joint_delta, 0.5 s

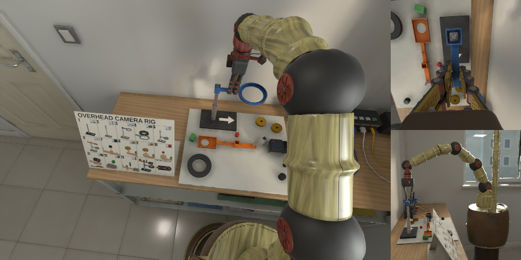R joints -24 27 18 71 0 64 -81, 654 281 1094, 0 0 -100, 97 26 0, 13. Torso joints 253. Camera 42 220 1728, 48 19 -86, 36 -93 0

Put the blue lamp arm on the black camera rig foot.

R500527538516499418501487
